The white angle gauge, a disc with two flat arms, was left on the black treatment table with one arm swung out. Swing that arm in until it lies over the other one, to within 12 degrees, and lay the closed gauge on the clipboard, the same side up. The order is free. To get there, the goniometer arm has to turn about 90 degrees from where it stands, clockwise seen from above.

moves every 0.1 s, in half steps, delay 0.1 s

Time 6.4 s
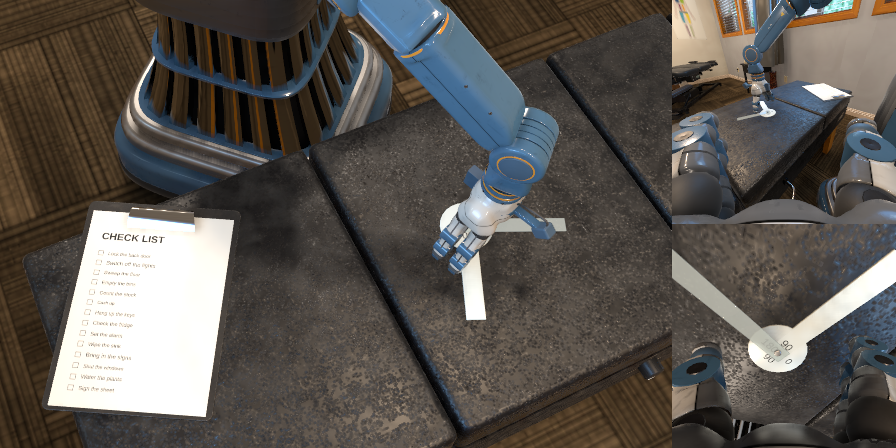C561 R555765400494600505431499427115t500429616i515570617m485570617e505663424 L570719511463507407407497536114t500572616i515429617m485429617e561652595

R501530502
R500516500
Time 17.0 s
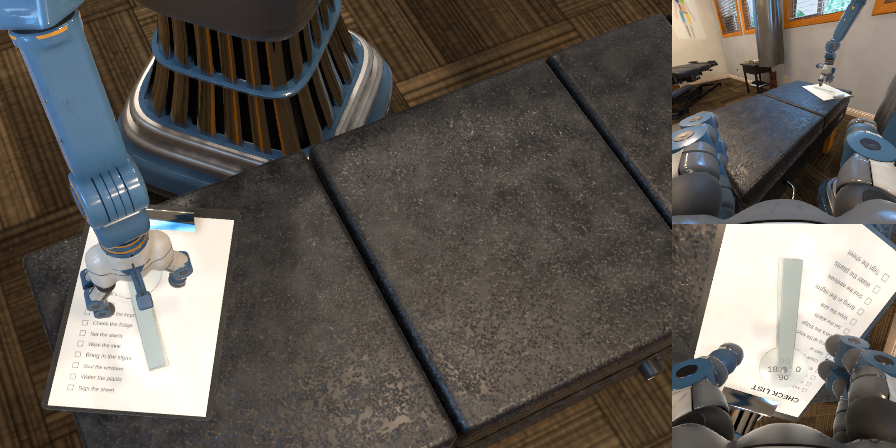C561 R438756371498599487406494466072t500451615i515546617m485546617e429634415 L570719511463507407407497536114t500572616i515429617m485429617e561652595

R501470516484500501500
R503472516484500503500t500501500
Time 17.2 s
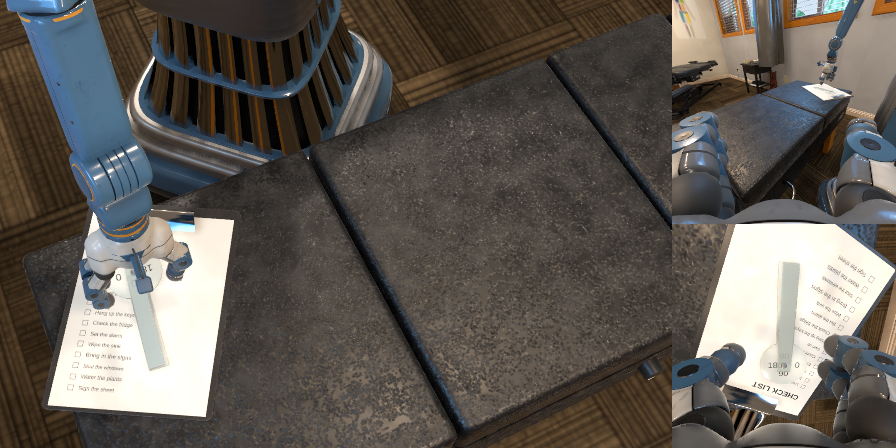C561 R438752373498598480406491466071t500452615i515546617m485546617e435629416 L570719511463507407407497536114t500572616i515429617m485429617e561652595

R501474516484500503500
R505478521485500501500e614480501
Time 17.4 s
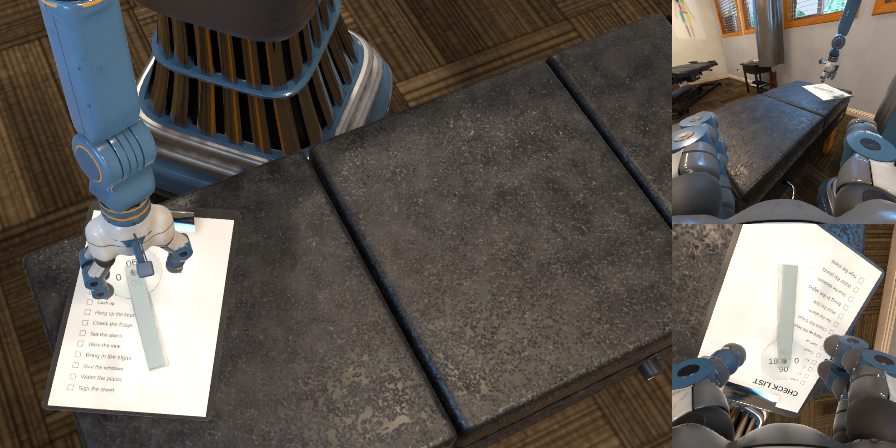C561 R438750375497597474406488467071t500453615i515546616m485546617e445625416 L570719511463507407407497536114t500572616i515429617m485429617e561652595

R502476518484500501500e620490506
R501474515480500503500
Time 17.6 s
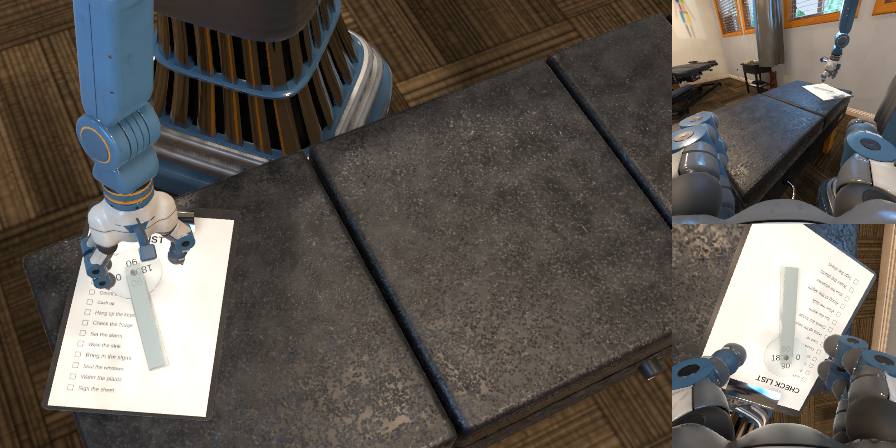C561 R439747378497595469406486468071t500453615i515546616m485546617e458624416 L570719511464507407407497536114t500572616i515429617m485429617e561652595

R498474513480500505500
R497476516480500505500
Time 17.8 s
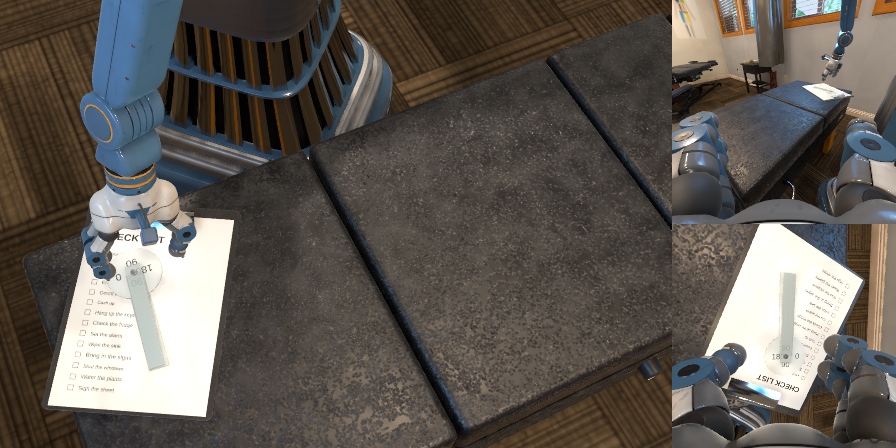C561 R439744379496592462407483469071t500453615i515546616m485546617e467623418 L570719511464507407407497536114t500572616i515429617m485429617e561652595

R501476521478500503500
R503474528472500503500
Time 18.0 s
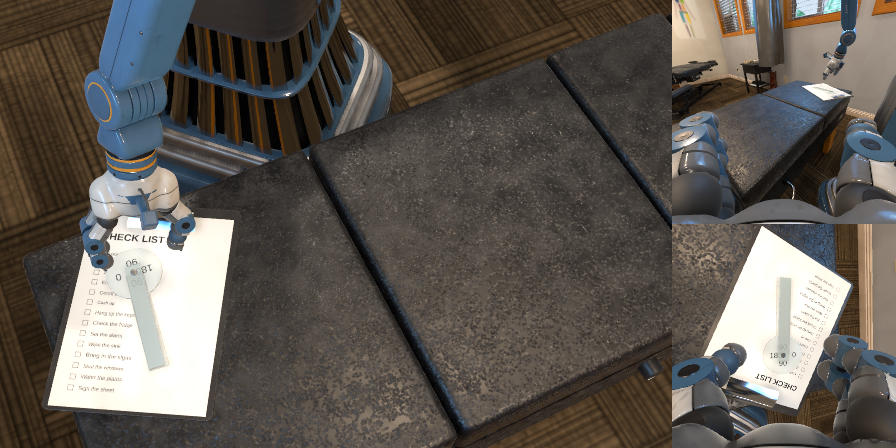C561 R439742381495589454407479470070t500453615i515546616m485546617e472623419 L570719511463507407407497536114t500572616i515429617m485429617e561652595

R502474531472502503500
R500478525476502504500
